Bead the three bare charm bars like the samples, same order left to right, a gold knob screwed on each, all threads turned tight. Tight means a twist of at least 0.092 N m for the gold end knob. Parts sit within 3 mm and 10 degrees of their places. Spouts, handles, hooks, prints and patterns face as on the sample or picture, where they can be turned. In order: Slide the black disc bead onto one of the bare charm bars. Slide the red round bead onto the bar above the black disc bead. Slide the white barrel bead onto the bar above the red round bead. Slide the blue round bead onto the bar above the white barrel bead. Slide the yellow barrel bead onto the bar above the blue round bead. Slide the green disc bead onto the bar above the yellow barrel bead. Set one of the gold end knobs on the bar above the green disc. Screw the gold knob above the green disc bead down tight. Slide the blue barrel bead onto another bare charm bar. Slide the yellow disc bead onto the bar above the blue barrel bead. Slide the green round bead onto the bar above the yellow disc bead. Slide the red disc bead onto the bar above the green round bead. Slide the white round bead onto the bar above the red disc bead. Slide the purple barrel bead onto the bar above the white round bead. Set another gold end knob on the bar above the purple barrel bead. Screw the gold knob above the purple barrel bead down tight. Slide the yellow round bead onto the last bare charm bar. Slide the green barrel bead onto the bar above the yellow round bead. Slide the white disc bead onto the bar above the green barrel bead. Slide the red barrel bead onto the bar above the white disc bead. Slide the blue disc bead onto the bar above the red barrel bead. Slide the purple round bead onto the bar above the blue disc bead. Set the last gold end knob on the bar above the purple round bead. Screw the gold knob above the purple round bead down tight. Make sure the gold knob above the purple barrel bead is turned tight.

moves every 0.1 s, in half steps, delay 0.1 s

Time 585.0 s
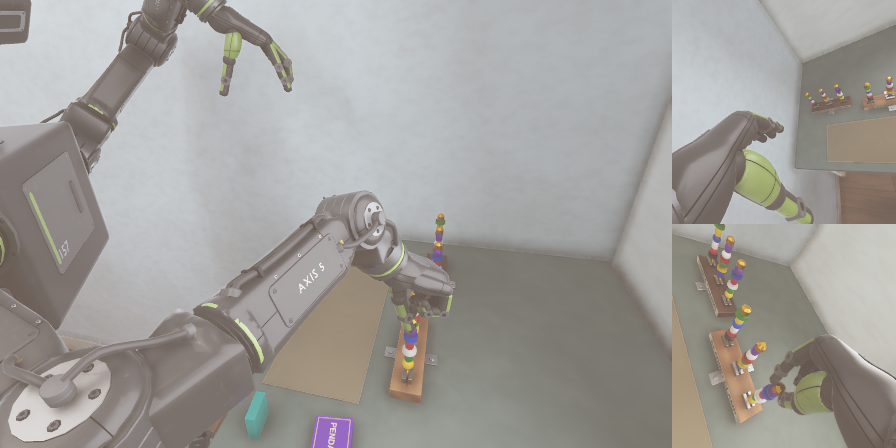C527 R526601363500600500592500540000t504537625i525554626m507545577r490541568l479540561e459559291 L464528441500600500403500477096t515512623i521394624m504394625r487393622l472396602e397507494

Rt506502499i497499499
Rt507502499i496500499
Rt508502499i495500499
Rt509502499i495499499
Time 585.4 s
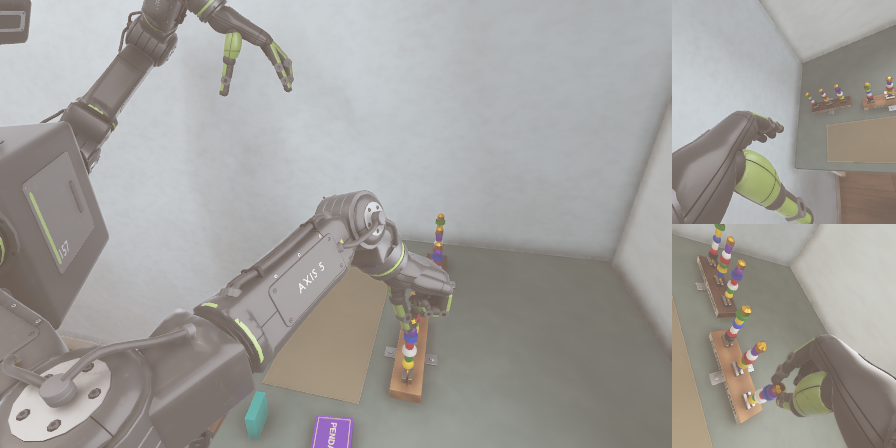C527 R526601363500600500592500540001t507535625i522557626m507545577r490541568l479540561e459559291 L464528442500600500403500477096t515512623i521394624m504394625r487393622l472396602e397507494

Rt508503499i495498499
Rt508504499
hold
Rt503498500i499502500
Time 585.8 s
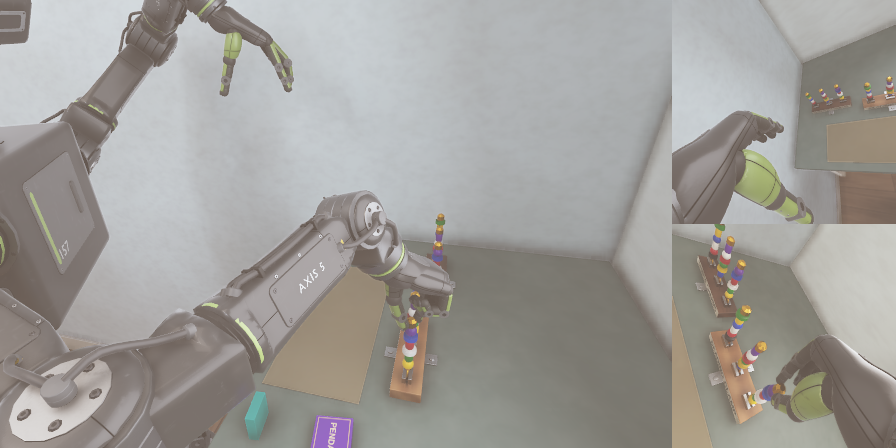C527 R526601363500600500592500540005t515533625i516560626m507545577r490541568l479540561e459559291 L464528442500600500403500477096t515512623i521394624m504394625r487393622l472396602e397507494

Rt501496500i499505500
Rt499496500i501504500
Rt494498500i505502500
Rt489502500i510498500
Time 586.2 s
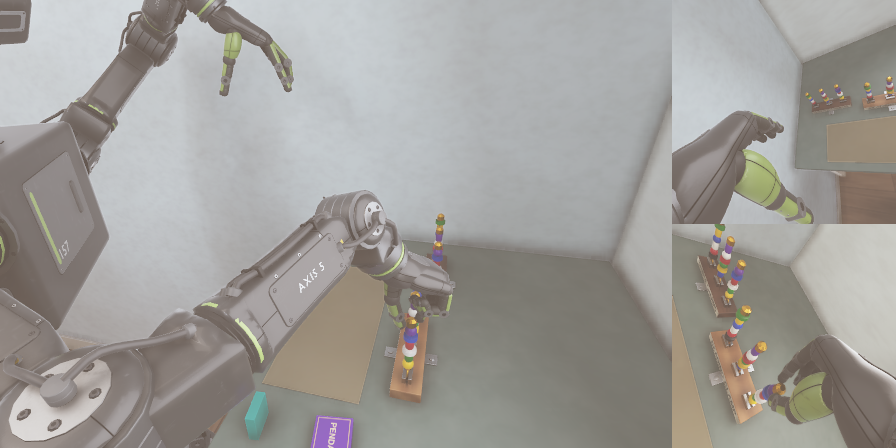C527 R526601363500600500592500540010t516529625i516564626m507545577r490541568l479540561e459559291 L464528441500600500403500477096t515512623i521394624m504394625r487393622l472396602e397507494

Rt487506500i512495500
Rt491507499i508494499
Rt498507499i502494499
Rt503506499i497494499
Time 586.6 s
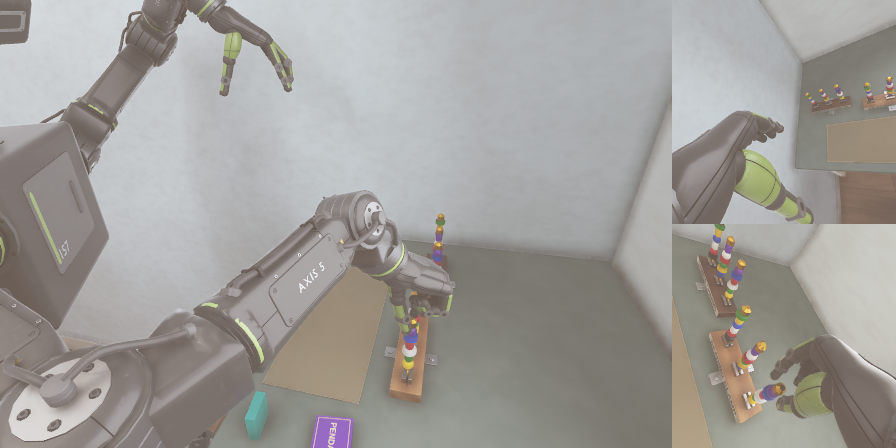C527 R526601363500600500592500540002t502535625i529559626m507545577r490541568l479540561e459559291 L464528441500600500403500477096t515512623i521394624m504394625r487393622l472396602e397507494

Rt506506500i496494499
Rt505504500
Rt505503500i498498500
Rt505502500i497499500
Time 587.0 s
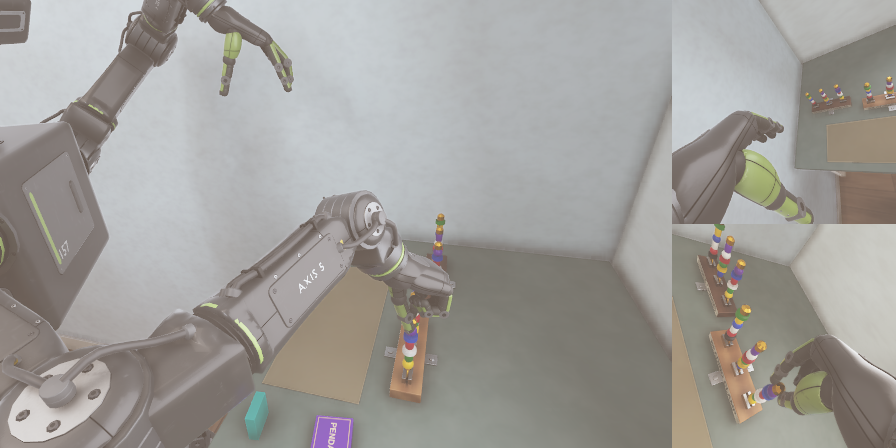C527 R526601363500600500592500540000t504538625i525555625m507545577r490541568l479540561e459559291 L464528441500600500403500477096t515512623i521394624m504394625r487393622l472396602e397507494

Rt507501499i496499499
Rt508501499i496499498
Rt508502499i495499498
Rt508503499i495498499
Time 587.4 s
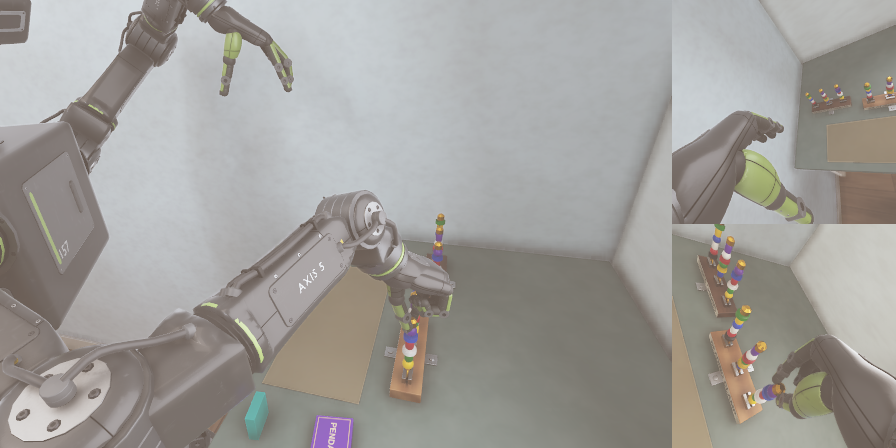C527 R526601363500600500592500540002t508534625i521558625m507545577r490541568l479540561e459559291 L464528442500600500403500477096t515512623i521394624m504394625r487393622l472396602e397507494

Rt508504499i496497499
Rt507505499
Rt504499500i499501500
Rt502496500i499504500
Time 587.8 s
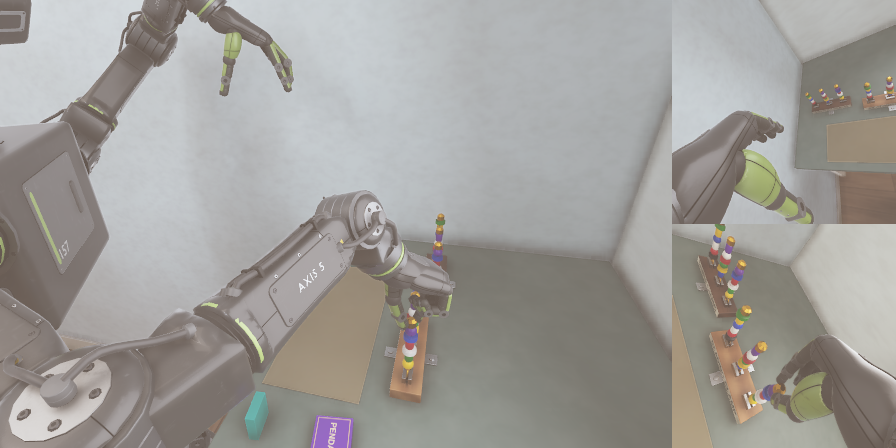C527 R526601363500600500592500540004t515533625i516560626m507545577r490541568l479540561e459559291 L464528442500600500403500477096t515512623i521394624m504394625r487393622l472396602e397507494

Rt501496500i499505500
Rt496497500i502503500
Rt491500500i508500500
Rt487504500i512496500
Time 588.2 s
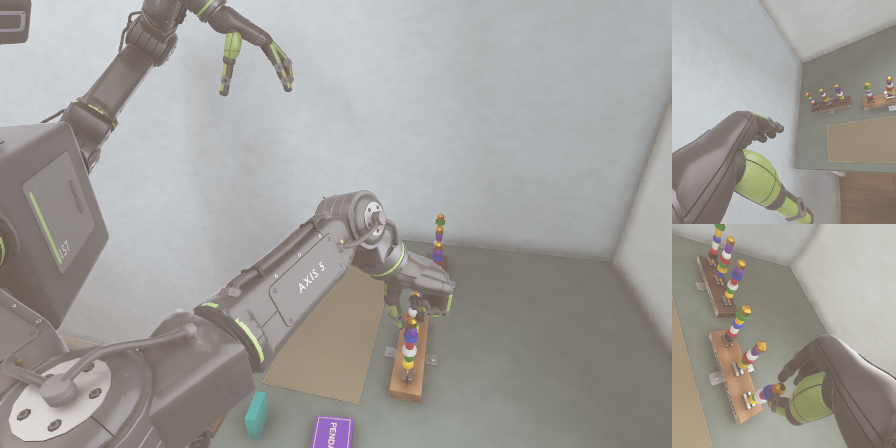C527 R526601363500600500592500540011t514529625i517564626m507545577r490541568l479540561e459559291 L464528441500600500403500477096t515512623i521394624m504394625r487393622l472396602e397507494

Rt489507500i511494500
Rt495507500i505493500
Rt502507499i499493499
Rt505507499i495493499
